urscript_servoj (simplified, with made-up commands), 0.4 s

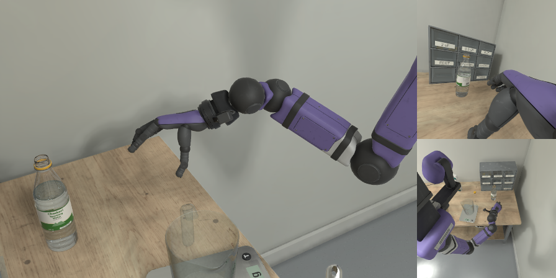R joints 34 9 112 -57 -46 61, 538 -103 142, 47 37 -80, 87 -34 35, 93, tips 15 -10 122, 21 103 119, 4 105 123, -13 105 119, -28 101 99. Torso joints 382. Base. Camera 480 723 739, -5 -83 -56, -100 8 -2
servoj([0.5968, 0.1627, 1.9505, -0.9959, -0.8079, 1.0650])
rq_move(0)
set_thumb([0.015, -0.010, 0.122])
set_index([0.021, 0.103, 0.119])
set_middle([0.004, 0.105, 0.123])
set_ring([-0.013, 0.105, 0.119])
set_little([-0.028, 0.101, 0.099])
set_torso([0.382])
set_base([0.000, 0.000, 0.0000])

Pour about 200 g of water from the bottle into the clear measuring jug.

servoj([0.4506, 0.3069, 1.6864, -0.7720, -0.7811, 1.2011])
